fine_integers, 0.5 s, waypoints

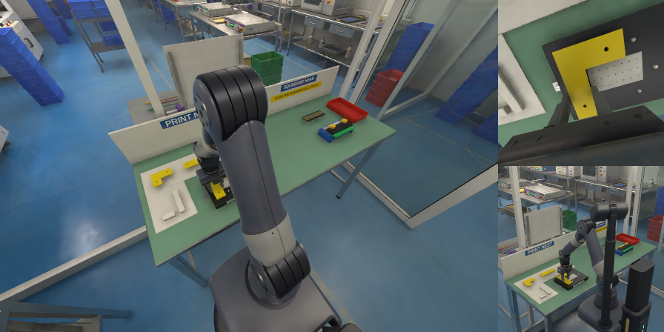R 450 12 52, 0 -1 -100, -1 -100 1, 40. Base. Camera 8 114 692, 56 -33 -76, -51 -86 0
45010,1248,5187,31326,-106,-17,4049,0,0,0

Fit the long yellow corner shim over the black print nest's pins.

45024,1323,4253,31398,-108,42,3086,3,20,1
